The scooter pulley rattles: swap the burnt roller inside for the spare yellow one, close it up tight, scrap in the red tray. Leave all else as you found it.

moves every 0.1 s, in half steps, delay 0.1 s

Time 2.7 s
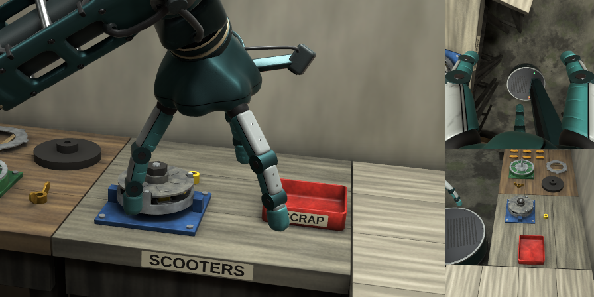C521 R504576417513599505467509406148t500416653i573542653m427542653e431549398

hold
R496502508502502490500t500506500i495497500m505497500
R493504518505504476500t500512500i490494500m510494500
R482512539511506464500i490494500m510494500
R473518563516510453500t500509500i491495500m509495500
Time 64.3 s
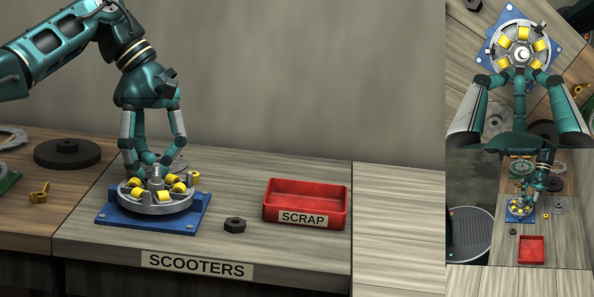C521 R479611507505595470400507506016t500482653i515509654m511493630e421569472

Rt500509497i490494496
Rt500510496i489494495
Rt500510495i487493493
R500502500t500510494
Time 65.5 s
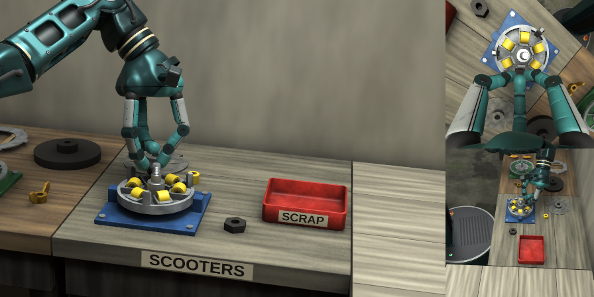C521 R482605507507595471400508503013t500485652i514508654m511493630e423567472

R620494493512476488500
R628508493512474488500
R628514495513474485500
R618520495513476485500
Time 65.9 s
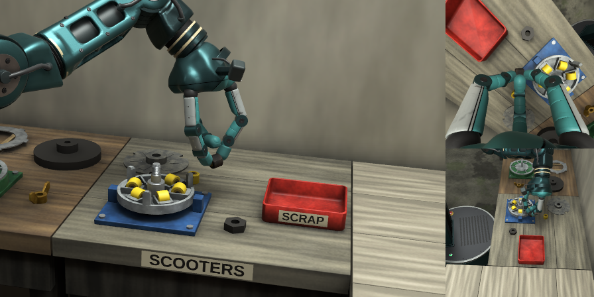C521 R506603506518596480402515488013t500485652i514508654m511493630e433563469

R606522496512478488500
R584522497510482490500
R560522498508486492500
R530516499
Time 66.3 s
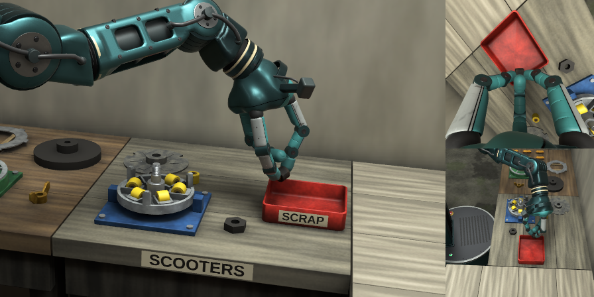C521 R529607505528596491406525475013t500485652i514508654m512493630e444555466

hold
hold
hold
R498516500
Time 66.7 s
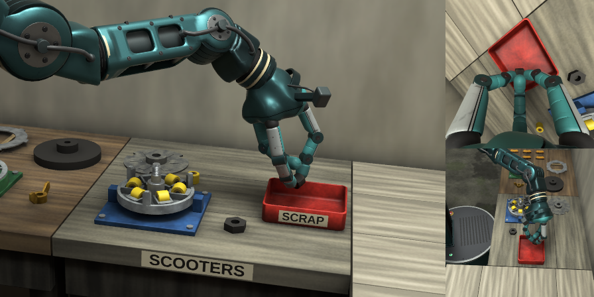C521 R533609505530595493408527472013t500485652i514508654m512493630e446552465

R498530500502500498500
R498532500
R498528500
R500516500
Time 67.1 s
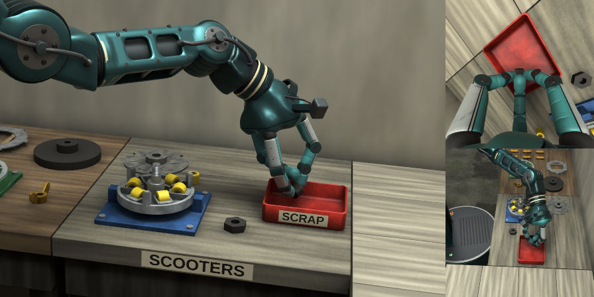C521 R532614505531595494408528472013t500485652i514508654m512493630e446553465

hold
hold
hold
Rt500490500i506504500
Rt500492498i506503499
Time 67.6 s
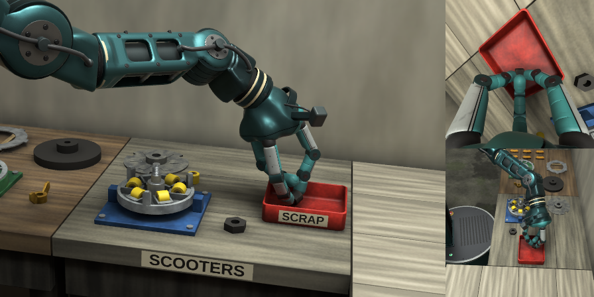C521 R532616505531595494408528472013t500485652i514508654m512493630e446552465

Rt500493498
Rt500496500i505503500
Rt500499502i502501500
hold
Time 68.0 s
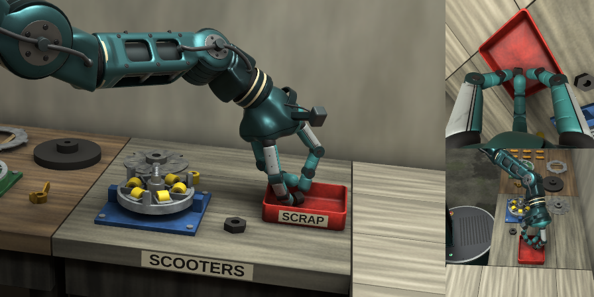C521 R532616505531595494408528472023t500477650i520511653m512493630e446552465

hold
Rt500501500i500500499
Rt500501500
hold
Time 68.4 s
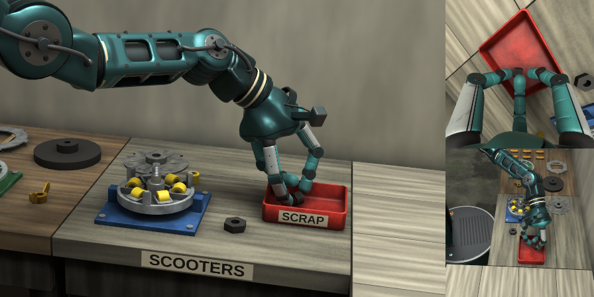C521 R532616505531595494408528472024t500476652i520512653m512493630e446552465

Rt500500501
hold
R500498500
R500488500
R496474502498500500500
